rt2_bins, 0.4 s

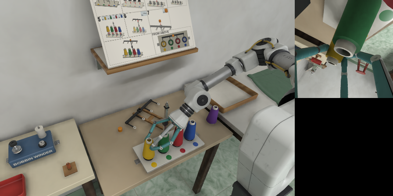R 368 138 105, -1 75 -66, -100 0 2, 24, tips 0 -45 199, 4 4 198, -3 3 198. Camera -61 409 787, 68 -38 -63, -48 -88 2

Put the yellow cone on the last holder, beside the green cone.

0 128 128 126 128 128 128 207 128 128 128 128 128 128 128 128 128
